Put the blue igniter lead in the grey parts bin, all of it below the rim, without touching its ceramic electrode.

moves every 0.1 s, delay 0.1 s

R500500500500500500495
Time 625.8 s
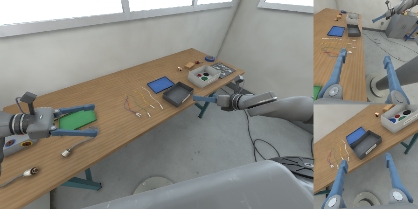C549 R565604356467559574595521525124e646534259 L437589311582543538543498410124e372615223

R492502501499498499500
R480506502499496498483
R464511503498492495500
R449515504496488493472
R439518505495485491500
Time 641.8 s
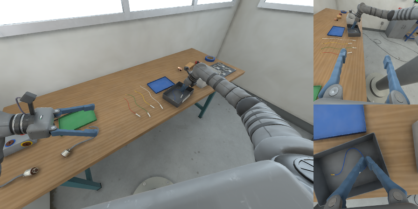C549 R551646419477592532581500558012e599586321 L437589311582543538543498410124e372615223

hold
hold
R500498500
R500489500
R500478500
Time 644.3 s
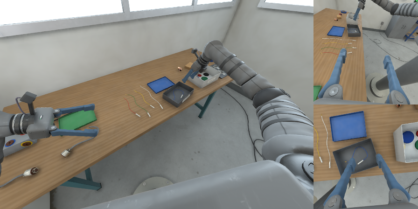C549 R556613413477592532581500558070e608573320 L437589311582543538543498410124e372615223

hold
hold
hold
hold
hold
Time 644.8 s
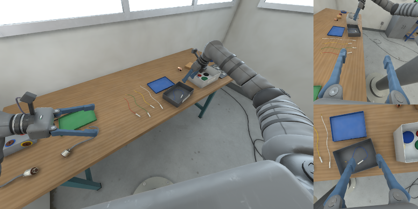C549 R556613413477592532581500558070e608573320 L437589311582543538543498410124e372615223

hold
hold
hold
hold
hold
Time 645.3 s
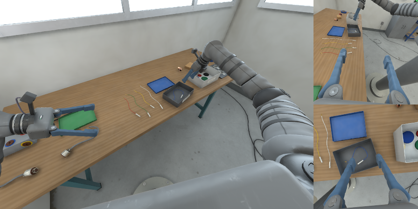C549 R556613413477592532581500558070e608573320 L437589311582543538543498410124e372615223

done
